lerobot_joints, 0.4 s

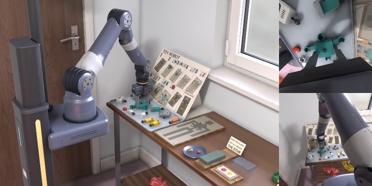R joints -20 58 85 0 38 -71, 503 164 27, -1 0 -100, 100 2 -1, 55. Torso joints 463. Base. Camera -629 -1614 1032, 48 77 -41, 85 -53 0
{"j1.pos": -20.3, "j2.pos": 58.0, "j3.pos": 84.7, "j4.pos": 0.1, "j5.pos": 37.7, "j6.pos": -70.7, "grip.pos": 50, "t1.pos": 463.0, "forward.pos": 0.0, "left.pos": 0.0, "turn_left.pos": 0.0}

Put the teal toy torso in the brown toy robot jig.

{"j1.pos": -16.8, "j2.pos": 51.7, "j3.pos": 86.2, "j4.pos": 0.0, "j5.pos": 42.5, "j6.pos": -71.8, "grip.pos": 41, "t1.pos": 463.0, "forward.pos": 0.0, "left.pos": 0.0, "turn_left.pos": 0.0}
